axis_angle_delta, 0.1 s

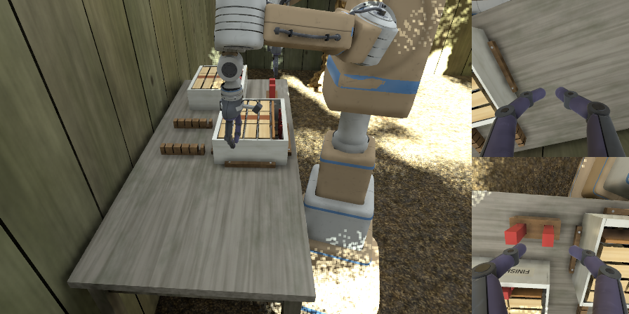R 383 -386 201, 0 0 -100, -29 96 0, 62, tips 0 -44 146, 0 35 147. L 342 289 229, 0 -1 -100, -1 100 -1, 13, tips 0 15 146, 0 -15 146. Base. Camera 50 1011 728, 30 -75 -58, -94 -34 -4

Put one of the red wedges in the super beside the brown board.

right position: 1.5 -2.6 -1.2; rotation: 0.02 -0.80 -0.60 0.5; gripper: 5.1; thumb: 0.0 0.9 0.0; index: 0.0 -0.5 0.0
left position: -0.2 1.7 0.7; rotation: -0.03 -0.03 1.00 2.9; gripper: 1.3; thumb: 0.0 0.0 0.0; index: 0.0 0.0 0.0
base: 0.0 0.0 0.0
